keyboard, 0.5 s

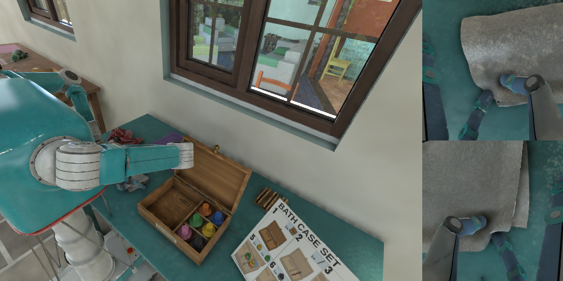R -330 795 628, 0 100 6, -6 6 -100, 14, tips 0 -20 124, 93 0 112, 0 7 123, -96 0 108. L -476 795 770, 8 100 0, 100 -8 -5, 17, tips 0 23 124, 93 0 112, 0 -8 123, -96 0 108. Base. Camera 811, 6 61 79, 100 -10 0

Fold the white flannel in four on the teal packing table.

R> x14 thumb 0 10 -4 index -1 0 1 middle 0 -17 -9 ring 1 0 2 L> x17 thumb 0 -7 -2 index -1 0 1 middle 0 12 -5 ring 2 0 2
